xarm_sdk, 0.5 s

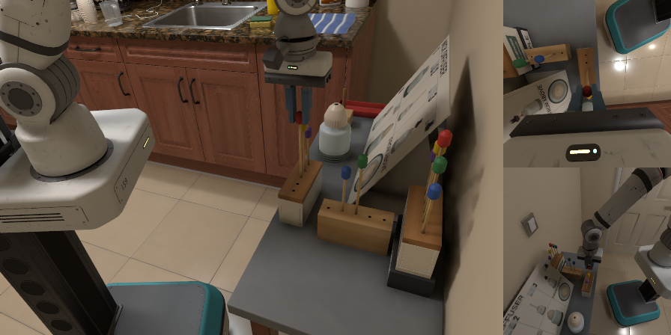R 531 19 1012, 2 0 -100, -92 39 -1, 16. Base. Camera 494 -582 1342, -9 80 -59, 99 4 -9
arm.set_servo_cartesian([530.5, 19.1, 1012.5, -179.3, 0.5, -113.2])
arm.set_gripper_position(122)
base.move(0.0, 0.0, 0.0)

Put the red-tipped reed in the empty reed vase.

arm.set_servo_cartesian([531.3, 18.8, 1012.0, -179.3, 0.5, -113.5])
arm.set_gripper_position(237)
base.move(0.2, 0.0, 0.0)
